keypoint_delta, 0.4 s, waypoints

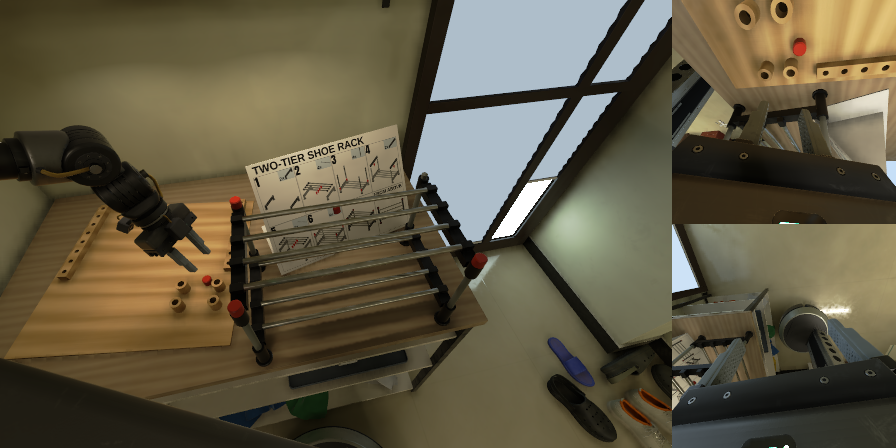R 482 312 154, 0 100 0, 34 0 -94, 110. L -313 564 382, 37 92 -13, 31 1 95, 40. Head 13 49. Camera 707, 0 76 65, 100 0 0

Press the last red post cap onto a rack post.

R500500500 L471589518504499500504500500
